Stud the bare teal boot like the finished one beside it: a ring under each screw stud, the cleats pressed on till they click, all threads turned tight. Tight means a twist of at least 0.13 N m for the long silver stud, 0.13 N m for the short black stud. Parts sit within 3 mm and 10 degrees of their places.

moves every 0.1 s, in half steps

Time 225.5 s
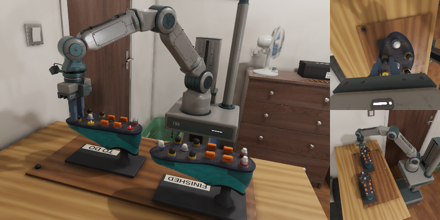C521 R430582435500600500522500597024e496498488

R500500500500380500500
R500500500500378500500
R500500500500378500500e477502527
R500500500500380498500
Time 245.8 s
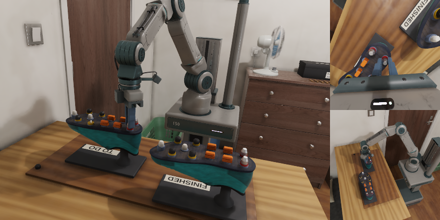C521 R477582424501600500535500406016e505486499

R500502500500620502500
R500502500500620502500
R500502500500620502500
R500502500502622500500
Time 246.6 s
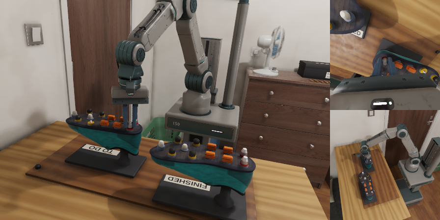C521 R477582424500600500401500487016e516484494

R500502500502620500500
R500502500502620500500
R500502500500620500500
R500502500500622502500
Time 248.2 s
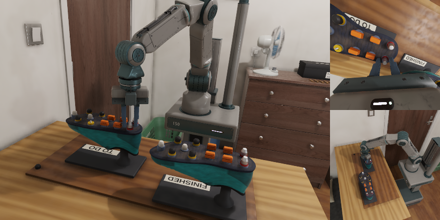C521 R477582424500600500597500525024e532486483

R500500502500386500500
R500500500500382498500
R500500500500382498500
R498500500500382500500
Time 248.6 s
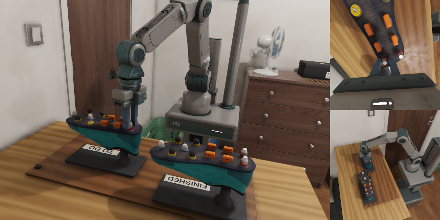C521 R477582424500600500553500584024e527485486

R500500500500382500500
R500500500500382500500
R500500500500380498500
R500498500500380498500
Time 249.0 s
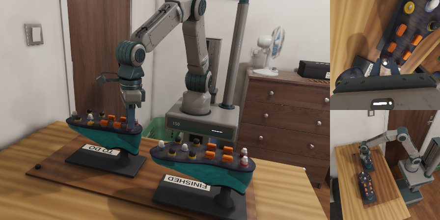C521 R477582424500600500458500591024e522484489

R500498500500382500500
R500500500498382500500
R500500500500382498500
R498500500500382500500
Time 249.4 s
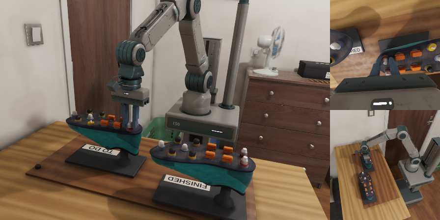C521 R477582424500600500406500535024e518484492

R500500500500382500500
R500500502500382500500
R500500500500382498500
R500500500500390498500
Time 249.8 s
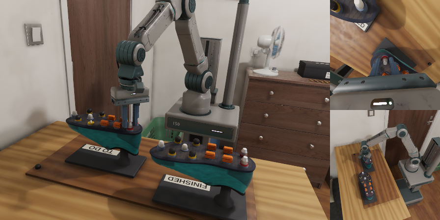C521 R477582424500600500419500441024e513484495

R500500500500430500500
R500500500500474500476
hold
R500500500
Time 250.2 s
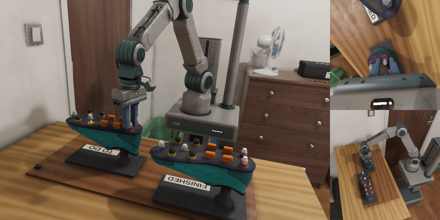C521 R477582424500600500442500419024e511485496

hold
hold
hold
hold
hold
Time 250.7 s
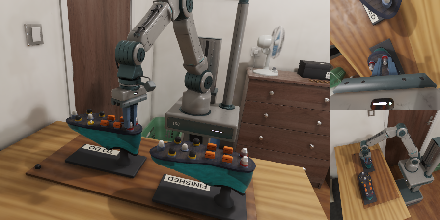C521 R477582424500600500441500419016e511485496

R500500500500550500500
R500500500500598502500
R500500500500616502500
R500500500500618500500
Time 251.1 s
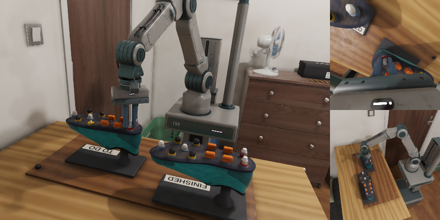C521 R477582424500600500403500474016e515484494

R500500500500618500500
R500500500500618502500
R500500500500620500500
R500500500500620500500
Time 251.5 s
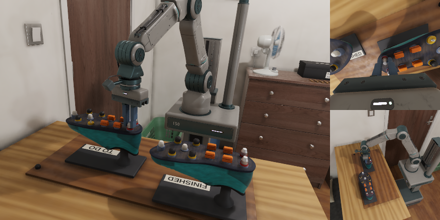C521 R477582424500600500413500550016e519484491

R500500500500618502500
R500500500500618500500
R500500500500618500500
R500500500502618500500
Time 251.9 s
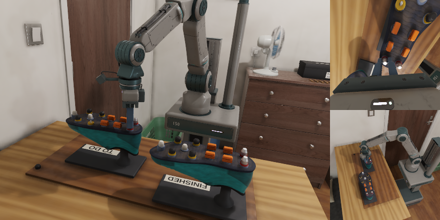C521 R477582424500600500494500600016e524484488

R500500500502618500500
R500500500502618500500
R500500500500618502500
R500500500502618502500
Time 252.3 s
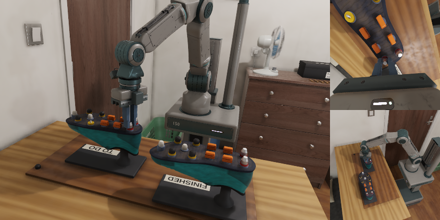C521 R477582424500600500573500568016e529485485

R500500500502618500500
R502500500500612500500
R502500500500570500500
R500500500500516500510
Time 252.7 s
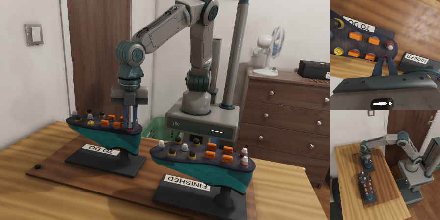C521 R477582424500600500599500511016e533487482

R500500500500454500508
R500500500500406500500
R500500500500384500500
R500500500500380500500
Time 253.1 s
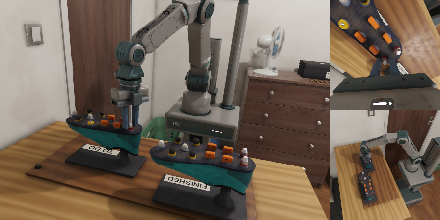C521 R477582424500600500570500572024e530486484

R500500500500378500500
R498500502500378498500
R498500502500380498500
R500500500500380500500
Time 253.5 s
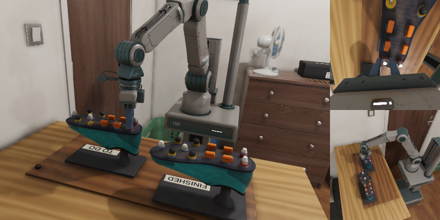C521 R477582424500600500498500600024e525485488

R502500500500380500500
R500498500500380498500
R498498500500380498500
R500500500498380500500
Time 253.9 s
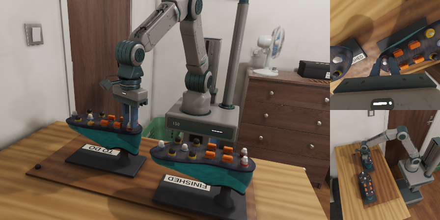C521 R477582424500600500414500552024e520484491

R502500500498380500500
R500500500500380500500
R498500500502380500500
R500500500500380500500
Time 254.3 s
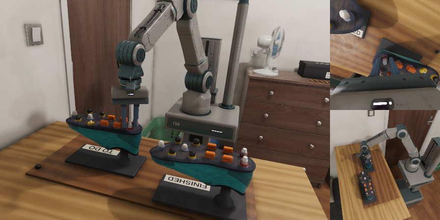C521 R477582424500600500406500465024e516484494

R500500500500378498500
R500500500500378498500
R500500500500380500500
R500500500500380500500
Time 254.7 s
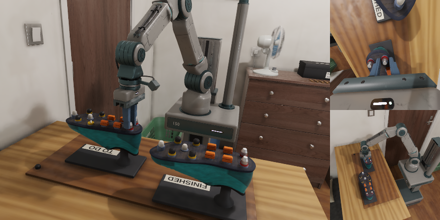C521 R477582424500600500469500405024e511485496

R500500502500380500500
R500502500500380498500
R500500500500380498500e468510516
R500500500500386500500
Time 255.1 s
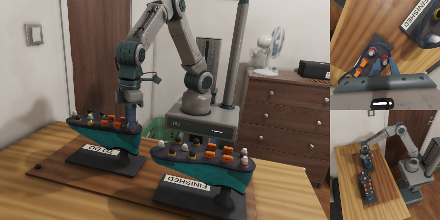C521 R477582424500600500546500411024e505486499

R500500500500412500500
R502500500500444500476
R500500500500474500500
hold
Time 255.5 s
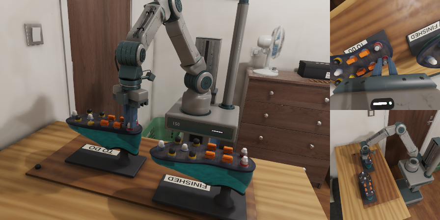C521 R477582424500600500581500441016e502487501

hold
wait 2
R500500500500550500500
R500500500500600500500
R500500500500618500500
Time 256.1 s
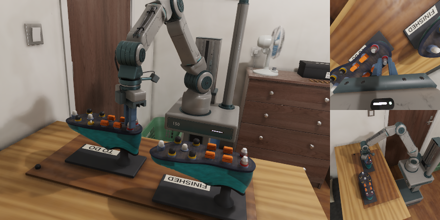C521 R477582424500600500555500416016e504487500

R500500500500620500500
R500500500500620502500
R500500500500620502500
R500500500500620502500
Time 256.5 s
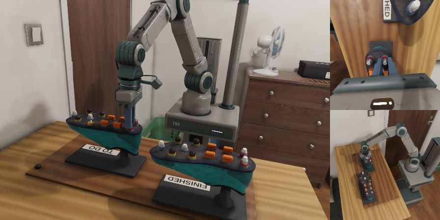C521 R477582424500600500469500405016e510485497

R500500500500622502500
R500500500500622500500
R500500500500620500500
R500500500500620502500
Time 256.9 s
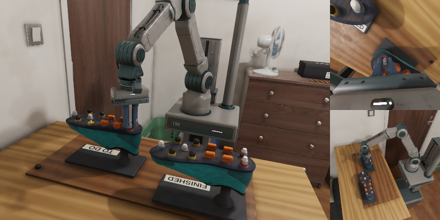C521 R477582424500600500411500455016e515484494

R500500500500620502500
R500500500500620500500
R500500500500620500500
R500500500500620500500
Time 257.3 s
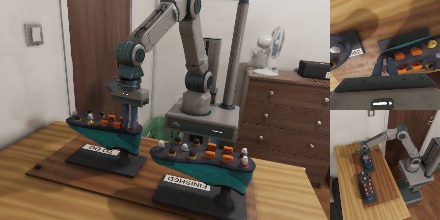C521 R477582424500600500409500542016e519484491

R500500500500620500500
R500500500502622500500
R500500500502622500500
R500500500502620500500
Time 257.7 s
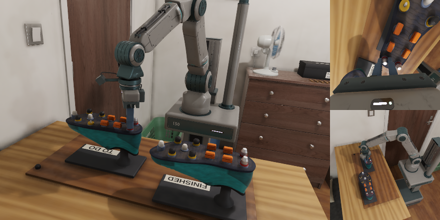C521 R477582424500600500477500597016e524485488

R502500500500620502500
R502500500502620502500
R500500500502620500500
R500500500500620500500
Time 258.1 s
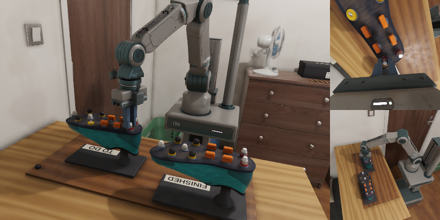C521 R477582424500600500570500572016e529486485

R500500500500616500500
R500500500500588500500
R500500500500546500510
R500500500500476500508
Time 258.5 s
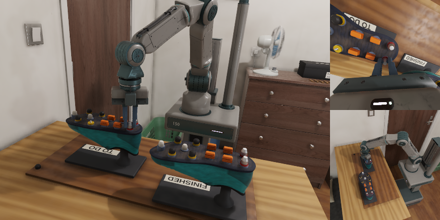C521 R477582424500600500599500516018e532487482

R500500500500414500500
R500498500500386500500
R500498500500380500500
R500500500500378500500
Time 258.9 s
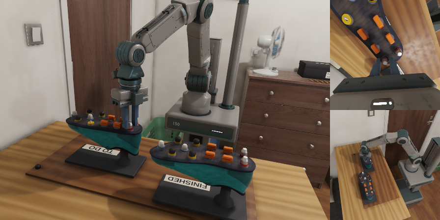C521 R477582424500600500561500579024e528485485

R500500502500378500500
R500500502500380498500
R500500500500380498500
R500500498500380500500
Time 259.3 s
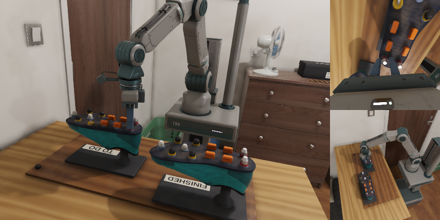C521 R477582424500600500476500597024e523485489

R500500500500380500500
R500500500500380500500
R498500500500380498500
R500500500500380498500
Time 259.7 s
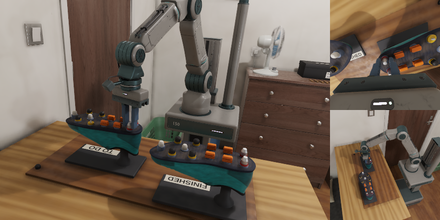C521 R477582424500600500414500552024e519484491

R500500500500380500500
R500500500500380500500
R500500500500380498500
R500500500500378498500
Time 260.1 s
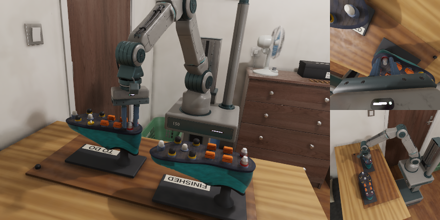C521 R477582424500600500411500455024e514485494

R500500500500378500500
R500500502500380500500
R500500502500380498500
R500500500500380498500
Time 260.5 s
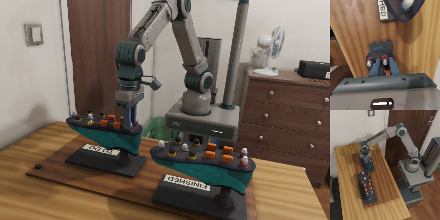C521 R477582424500600500480500402024e509485497

R500500500500380498500
R500500500500380500500
R500500500500386500500
R500500500500412498500
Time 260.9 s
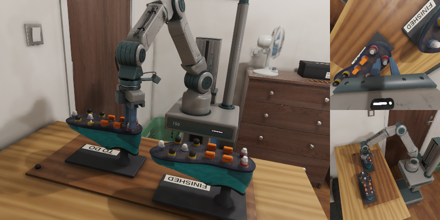C521 R477582424500600500563501422024e504487500

R500500500500444498476
R500500500500474500500
hold
hold
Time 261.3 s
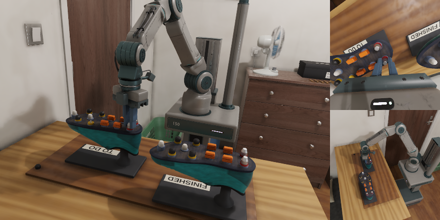C521 R477582424500600500581500441016e502487501

R500500500500500500500
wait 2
R500500500500550500500
R500500500500600500500
R500500500500620502500
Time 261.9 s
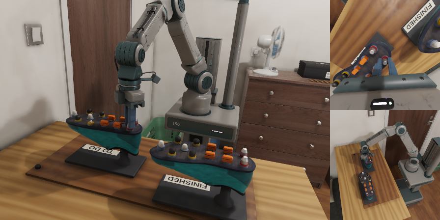C521 R477582424500600500545500411016e504487499

R500500500500620502500
R500500500500620502500
R500500500500620502500
R500500500500620502500
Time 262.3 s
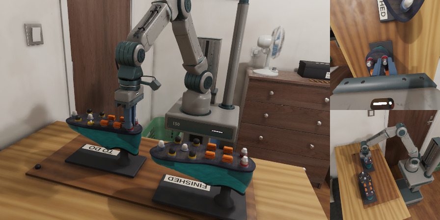C521 R477582424500600500469500405016e510485497

R500500500500620502500
R500500500500620500500
R500500500500620500500
R500500500500622502500
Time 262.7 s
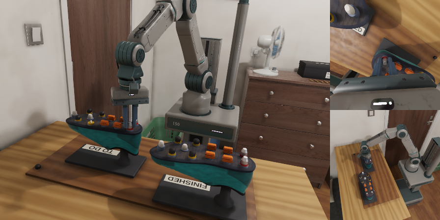C521 R477582424500600500403500476016e515485494

R500500500500622502500
R500500500500620500500
R500500500500620500500
R500500500500620500500
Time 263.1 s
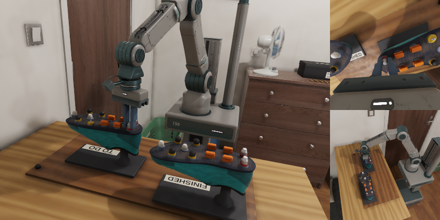C521 R477582424500600500421500561016e520484491

R500500500502620500500
R500500500502620500500
R500500500500620502500
R500500500500622502500
